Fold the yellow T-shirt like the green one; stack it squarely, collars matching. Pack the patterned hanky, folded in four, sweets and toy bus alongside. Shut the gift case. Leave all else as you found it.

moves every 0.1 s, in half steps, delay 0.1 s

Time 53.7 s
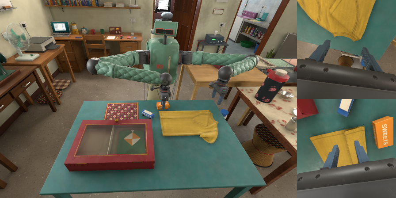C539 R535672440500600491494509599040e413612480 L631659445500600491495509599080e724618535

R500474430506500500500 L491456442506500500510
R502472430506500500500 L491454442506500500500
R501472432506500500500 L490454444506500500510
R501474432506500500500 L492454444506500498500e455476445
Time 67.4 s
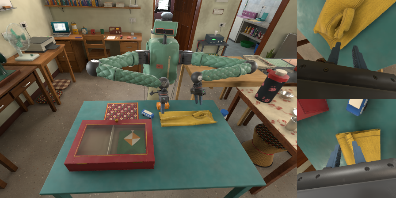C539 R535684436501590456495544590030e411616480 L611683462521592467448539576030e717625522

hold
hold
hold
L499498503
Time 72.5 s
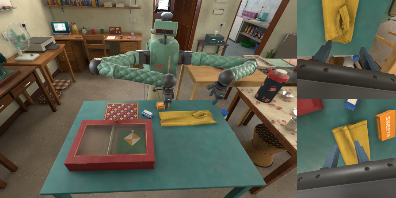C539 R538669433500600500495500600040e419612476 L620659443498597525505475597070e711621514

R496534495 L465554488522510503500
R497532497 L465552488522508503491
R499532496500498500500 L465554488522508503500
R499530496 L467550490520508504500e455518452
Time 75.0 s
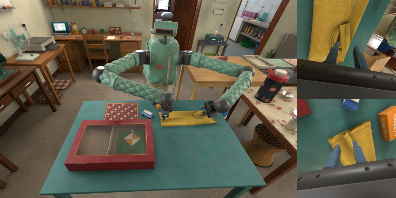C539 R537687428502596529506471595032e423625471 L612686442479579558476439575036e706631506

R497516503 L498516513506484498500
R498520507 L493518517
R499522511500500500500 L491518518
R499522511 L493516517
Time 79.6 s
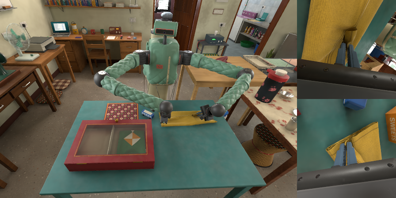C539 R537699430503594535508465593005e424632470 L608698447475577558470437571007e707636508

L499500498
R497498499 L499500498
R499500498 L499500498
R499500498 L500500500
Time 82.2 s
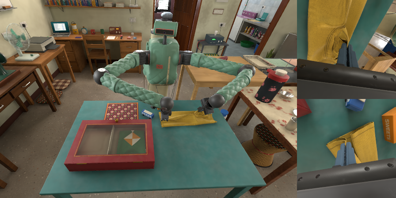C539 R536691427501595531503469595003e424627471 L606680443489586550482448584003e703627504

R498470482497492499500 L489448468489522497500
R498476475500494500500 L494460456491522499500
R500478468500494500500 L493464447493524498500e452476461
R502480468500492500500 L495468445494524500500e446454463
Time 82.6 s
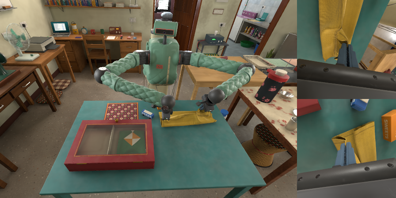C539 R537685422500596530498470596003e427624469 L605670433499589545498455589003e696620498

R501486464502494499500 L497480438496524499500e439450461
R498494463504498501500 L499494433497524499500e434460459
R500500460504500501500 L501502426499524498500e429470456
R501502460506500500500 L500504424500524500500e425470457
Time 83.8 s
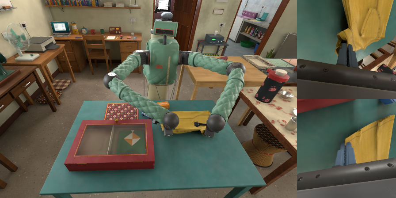C539 R538692400498591541496459591003e443630463 L606684394521587545537450578003e661611478

R500522487504500501500 L500546475e448548469
R499518492 L501540483502502499500e459546478
L500522494500500500500e469534483
R501500502
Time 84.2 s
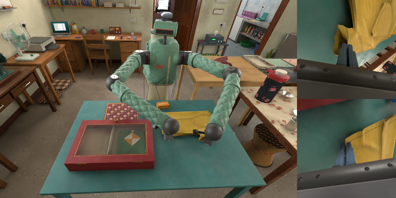C539 R538697397498590543496457590003e447633461 L606694389524585546540448575003e654618473

hold
hold
R499498503
hold
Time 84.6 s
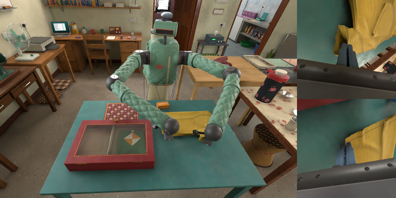C539 R538697397498590543496457590003e447633461 L606694389524586545541448576003e654618473

L501498502
hold
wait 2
R499490503494498500500 L499482504492492502500
R499484504487498498500 L500468506485486507500
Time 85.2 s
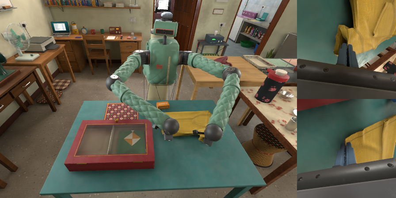C539 R538697397498590543496457590003e447633461 L606694389524586545541448576003e654618473

R501478508483500499500 L502458512480482511500
R501478510480500498500 L501460516480480511500
R499480511481500500500 L500464519480480509500e536484520
R497484511481500500500 L499466521479482507500
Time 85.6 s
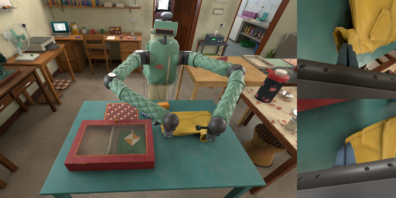C539 R538694398499595533495467594003e442630463 L606688391514592537533461586003e664613478

R498486513481500500500 L495468525479482507500
R499484515480500498500 L499470528479480507500
R500484519480500498500 L499470534479480507500
R499486521481500500500e485490507 L499472536478482505500
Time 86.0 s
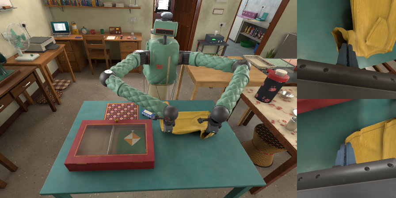C539 R538691401499598519495481598003e436626465 L606682396506597524523476594003e675608486

R499488523481500500500e482488510 L496476539478482503500
R497488524481500500500 L497480541478482503500
R495492523483500499500 L497484543478482503500e538490532
R497492524482500497500 L498486545478482503500e533488529
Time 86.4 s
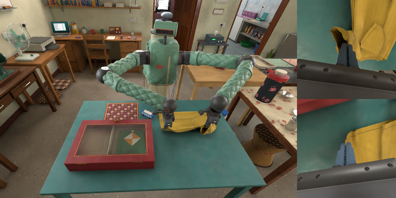C539 R538689405499600505495495600003e430622469 L606677403501600508510492599003e687604495

R498494526480500498500 L497490547477482501500
R499496528481500500500 L497494547479482501500
R499498528481500500500 L498496547479480501500
R498500526481500500500 L498500547479480499500
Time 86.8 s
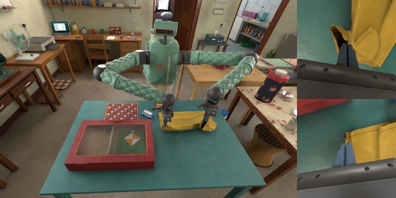C539 R537688410500600492495508600003e425620471 L605675413501600492497508600003e695600504

R497502524481500500500 L498504545478482497500e517492520
R498502526480500498500 L495508544478482497500e511492515
R498504526480500498500 L495510544478482497500e508494512
R497504524483500499500 L497514543480482496500
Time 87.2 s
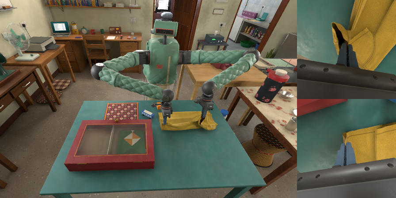C539 R537689416501597476495524597003e419619475 L605677423505596474482526595003e702598512

R499506521481500500500 L499516540479482494500
R498508520481500500500 L497520537479482494500
R498510520481500500500 L497524535479482492500
R497510518480500498500e494508502 L497526530479480492500
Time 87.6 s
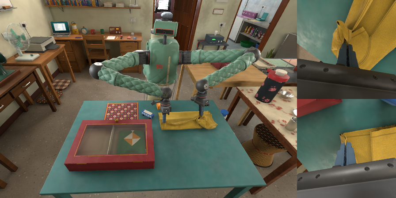C539 R537691420501593464495536593003e416619476 L604681431513591461471541587003e703598513

R497512516480500498500e496508501 L499528528479480492500
R499512515481500500500 L497530524479482492500
R498516513481500500500 L496532520480482490500
R499514509480500498500 L497534518481480487500e462510456
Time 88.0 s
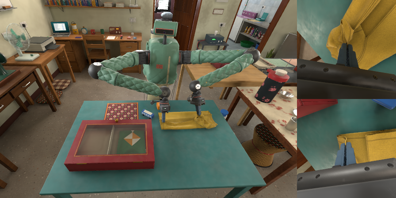C539 R537694422502588453495547588003e415620477 L604687435522584451464554576003e701598510

R498514507480500498500 L497534511481480487500e455510452
R499512504483500499500 L498530507482484489500e456512455
R499508504487500500500 L500520506487490494500e471514469
hold
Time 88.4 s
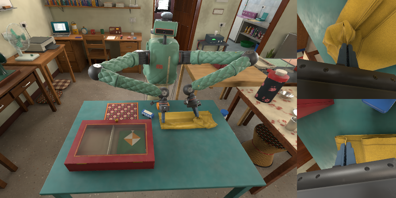C539 R537697424503581442496559581003e414622477 L604694437536575444460566563003e693600502

L501496502
R501496504
hold
hold
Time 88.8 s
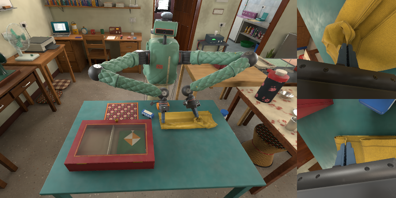C539 R537698424503580440496561579003e414623477 L604695438538573443459568561003e692600501

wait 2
R499498503498500501500 L497498505497494499500
R499498503496500499500 L495498510497488497500
R499500503494500500500 L494500513497484497500
R499498503494500500500 L493498511497484497500
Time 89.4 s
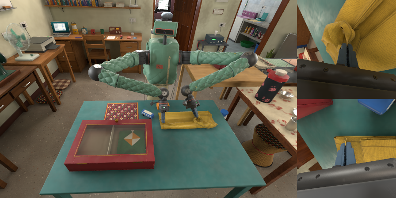C539 R537698424503579438496562578003e414624477 L603696439542572445457569558003e689600499

R499498503494500500500 L496500512497484497500
R499498503493500498510 L496500512497486497504
R499498503496500499504 L496498508
R501498502498500501507 L497496503497496499506
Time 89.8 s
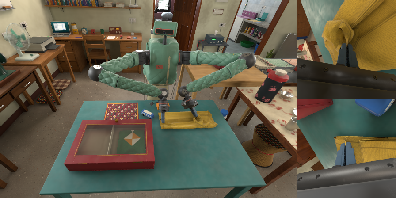C539 R536698424503576435496565576003e414624477 L603696440548570448453571552003e686601496

R501496502
hold
hold
R501498502500500500497
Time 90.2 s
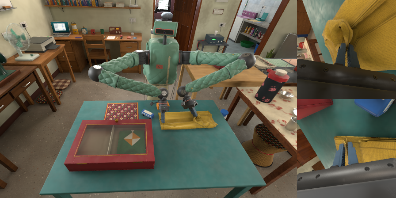C539 R536698424503576435496565576009e414624477 L602696441549570448452572551007e685601495

hold
hold
R501496502500500500509
hold
hold
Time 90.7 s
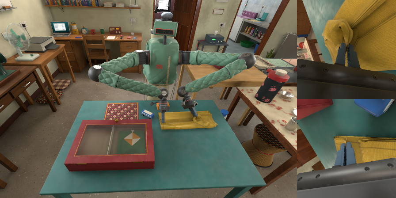C539 R537698424503576435496565576004e414624477 L602696441549570448452572551007e685601495

R499498503499500498504 L501498502500500500505
hold
hold
L499496503
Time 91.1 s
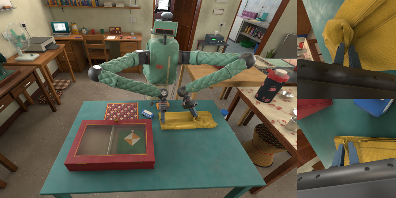C539 R536698424504576435497565576012e414625477 L602696441549570448452572551012e685601495

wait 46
R501496502 L499496503
R500492506 L495490510
R500486513 L489484516
R499482517 L483480520
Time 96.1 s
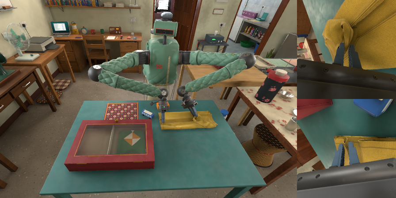C539 R536698425504576435497565576012e413625477 L601695442549570448452572551012e685601495

R499482517e502492499 L483480520
R499484515e502492499 L483480520
R499482515501500502509 L485478520501502502509
R500472519507500502500 L488470523508510506500
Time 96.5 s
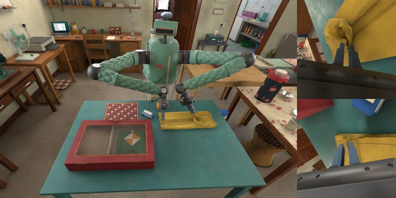C539 R536695428504576435497565576012e413622478 L598691445549570448452572551012e683598494

R501456521513500500518 L494456525514518510518
R501448523515500501500 L496448527514524512500e548482550
R501452521515500501500e500472506 L497450524514524512500e548486550
R502470514511500501500 L499470515509514508500e526496527
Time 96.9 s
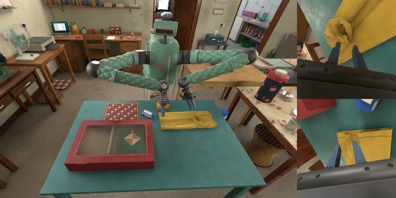C539 R536686432503582442496558582030e412616480 L596682451535578448456563564030e692594504

L498488507
hold
L497498499
hold
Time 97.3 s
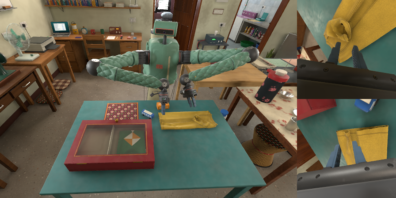C539 R536684433503583444496556583030e412614480 L596681451533579449457561567030e693593505

L501496504500500500500
L501496504
hold
hold
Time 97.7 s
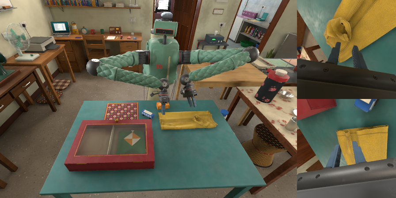C539 R536684433503583444496556583030e412614480 L596680451533580449457561567030e693593506

hold
R503486503508500499500 L515484493509508503511
R506474504519500500503 L531468486521516506523
R508466504523500501500 L541458484526520508500
R508466504523500501504 L541460484524520509512
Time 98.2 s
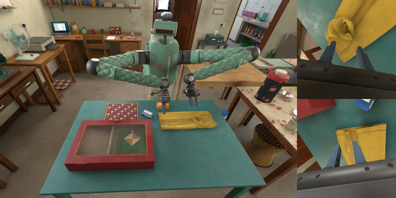C539 R537681433503587452496549587030e413613480 L600677449527585455460553575053e698593511

R505468503523500501500 L539460483523520507500
R504470501523500501500 L537462484523520507511
R504470501523500501500 L537462484525520506500
R505468503523500501503 L539460483525520506511e525510525
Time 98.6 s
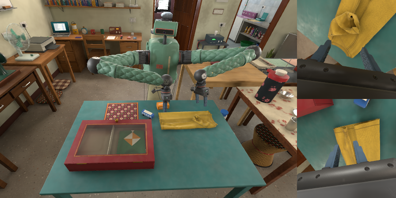C539 R538675433502594467496533594034e414610479 L609669446516593467469536588076e708595521

R506466504523500501500 L539458485526520508500e517506520
R504468505523500501500 L539458485524520509512
R503468503523500501500 L537458486523520507500
R503468503523500501503 L537458486525520506511
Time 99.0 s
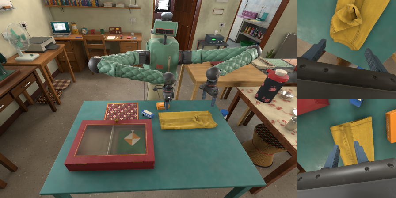C539 R540668434501599486495514599037e418608478 L618660442506599485483516597099e714597528

R503468503521500501500e523494488 L537458486525520506500
R505468503521498499500 L535460486523518507500
R503476503513500500500 L523472493514512504500
R499490503506500500500
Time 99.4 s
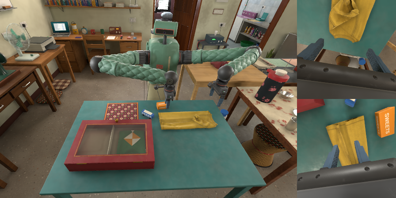C539 R541663434500600499495501600040e421606476 L626653439500600500495500600110e715598529

hold
hold
hold
hold
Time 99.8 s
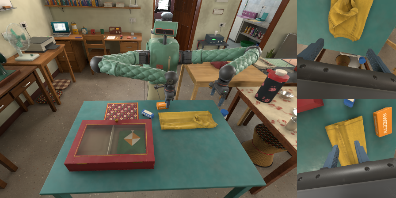C539 R541663434500600500495500600040e421606476 L626653439500600500495500600110e715598529

hold
R498500501
hold
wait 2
L482516510492508501486e498506492
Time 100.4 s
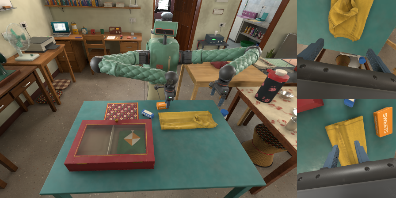C539 R541663434500600500495500600040e421607476 L626653439500600500495500600110e715598529

L468536517484516503472e503516495
L461546521480520502500e505520496
L460544519480518502460
L458544520480518504500
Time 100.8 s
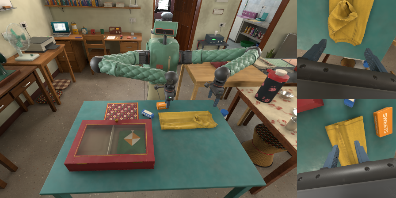C539 R541663434500600500495500600040e421607476 L620661442499599489506511599076e716601530

L458544520482518504485
L458544520480520502500
L458544520480520502487e501520491
L460542519480518504500
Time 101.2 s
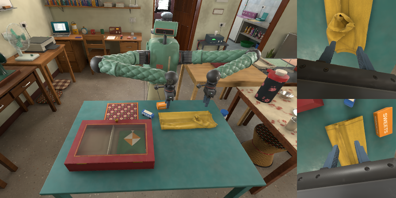C539 R541663434500600500495500600040e421607476 L611671445494597476519525595044e718606530

L463540521482518504500
L475526514490512501500
hold
hold
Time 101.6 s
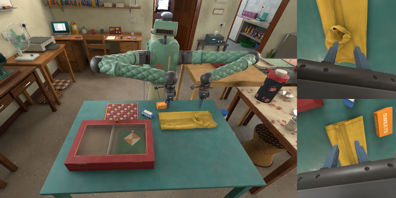C539 R541663434500600500495500600040e421607476 L605678448490594467528534590041e718608529

hold
L501506502493508504496
L504518501486518509493
L506524500482524510500
